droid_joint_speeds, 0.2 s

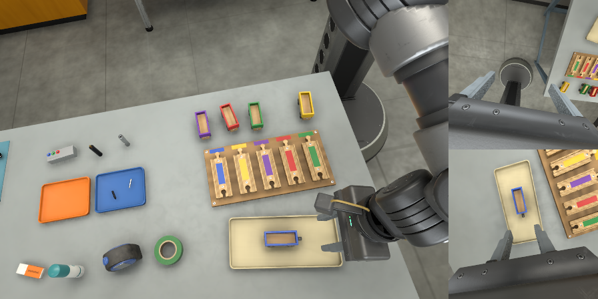R joints 93 14 -125 45 -78 11 35, 661 -359 112, -1 -31 -95, -100 6 -1, 45. L joints 141 -9 -131 101 -32 41 -157, 456 -16 318, 0 0 -100, 0 -100 0, 110. Torso joints 806. Camera 728 -514 687, -41 -4 -91, 7 99 -8

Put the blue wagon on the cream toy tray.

[0.04, 0.02, 0.04, 0.09, -0.03, -0.03, 0.05, 0.59, -0.02, -0.01, 0.00, 0.02, 0.00, -0.05, 0.02, 0.00, 0.018]
